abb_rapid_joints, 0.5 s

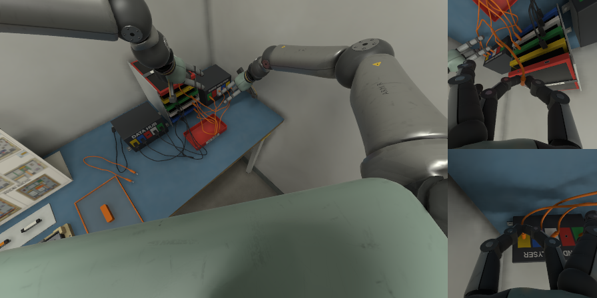R joints 87 29 -117 60 -28 9 7, 783 -199 63, 47 31 -82, -56 83 -1, 0, tips 0 -7 146, 23 99 132, 0 4 147, -23 99 132. L joints 121 21 -118 107 -57 -12 75, 633 50 271, 58 -10 -81, 17 99 0, 3, tips 0 12 144, 23 -82 144, 0 -8 146, -23 -79 145. Torso joints 792. Base. Camera 118 -14 660, 47 -9 -88, -19 -98 0
T_ROB_R: MoveAbsJ [87.0,28.8,-117.3,59.6,-28.4,9.0,6.6], vmax, fine, tool0;
T_ROB_R: g_MoveTo 0.0;
T_ROB_R: Set_thumb [0.0,-7.2,145.8];
T_ROB_R: Set_index [23.0,98.6,132.2];
T_ROB_R: Set_middle [0.0,4.4,146.7];
T_ROB_R: Set_ring [-23.0,99.4,132.0];
T_ROB_L: MoveAbsJ [120.5,20.7,-117.9,107.1,-56.8,-12.3,75.1], vmax, fine, tool0;
T_ROB_L: g_MoveTo 3.0;
T_ROB_L: Set_thumb [0.0,12.3,144.4];
T_ROB_L: Set_index [23.0,-81.9,143.9];
T_ROB_L: Set_middle [0.0,-8.4,146.0];
T_ROB_L: Set_ring [-23.0,-79.4,144.9];
Set_torso [791.6];
Set_base [0.0,0.0,0.0];

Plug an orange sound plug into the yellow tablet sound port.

T_ROB_R: MoveAbsJ [86.5,25.5,-117.1,55.0,-28.5,10.7,6.5], vmax, fine, tool0;
T_ROB_R: Set_thumb [0.0,9.8,137.4];
T_ROB_R: Set_index [23.0,86.7,140.3];
T_ROB_R: Set_middle [0.0,-20.4,133.3];
T_ROB_R: Set_ring [-23.0,88.8,139.9];
T_ROB_L: MoveAbsJ [120.3,20.9,-118.1,106.7,-56.5,-12.2,74.6], vmax, fine, tool0;
T_ROB_L: g_MoveTo 0.0;
T_ROB_L: Set_thumb [0.0,-1.6,138.0];
T_ROB_L: Set_index [23.0,-81.6,144.1];
T_ROB_L: Set_middle [0.0,12.7,134.8];
T_ROB_L: Set_ring [-23.0,-80.0,144.5];
Set_base [0.1,0.1,0.0];
